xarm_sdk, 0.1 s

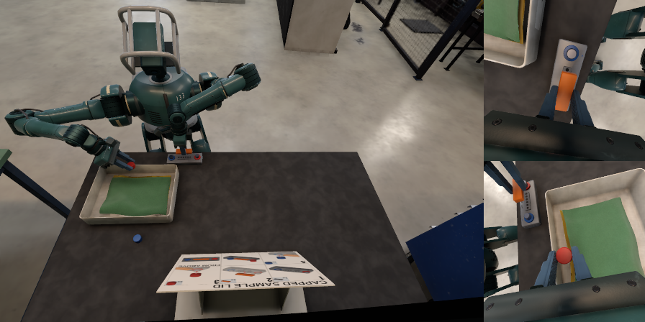R 328 -198 108, 14 55 -82, 97 -25 -1, 26. L 288 23 79, 0 -1 -100, -97 25 0, 24. Base. Camera 979 8 863, -56 25 -79, 33 94 6
right.set_servo_cartesian([328.5, -198.0, 107.9, -179.5, -34.4, 75.3])
right.set_gripper_position(203)
left.set_servo_cartesian([287.9, 22.9, 78.6, -179.9, -0.3, -104.7])
left.set_gripper_position(188)
base.move(0.0, 0.0, 0.0)

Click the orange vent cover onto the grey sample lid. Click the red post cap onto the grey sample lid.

right.set_servo_cartesian([328.5, -197.9, 107.9, -179.5, -34.5, 75.3])
right.set_gripper_position(3)
left.set_servo_cartesian([288.0, 22.4, 73.6, -179.9, -0.3, -104.7])
left.set_gripper_position(0)
base.move(-0.1, -0.1, 0.0)
